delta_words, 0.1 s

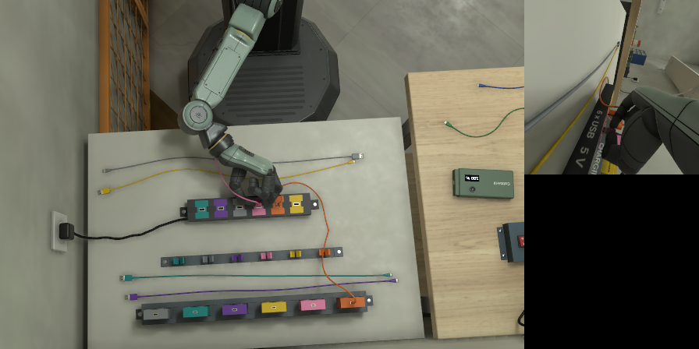R -4 1373 199, 10 43 -90, 99 -10 6, 1, tips 22 42 129, 25 70 131, 8 54 76, -13 52 67. Base. Camera 2269, 0 98 20, 100 0 0

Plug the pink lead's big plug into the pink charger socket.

R right 1 down 1 near 1 ccw 1 tipleft 2 close 1t501510496i502491495m500500500r500500500 B500500500
